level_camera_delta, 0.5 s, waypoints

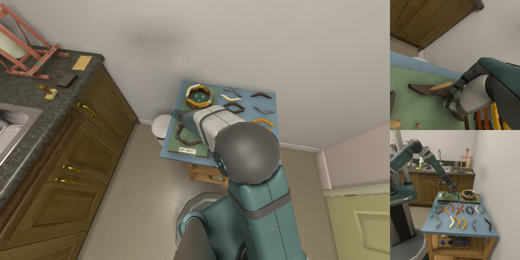R -70 693 402, 17 97 15, -66 0 76, 4, tips 15 33 125, 16 60 125, 7 44 69. Base. Head 62 63. Camera 740, 0 89 45, 100 0 0

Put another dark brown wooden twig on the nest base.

R500505500500500500496t500504499i500497499m500500501 B500500500
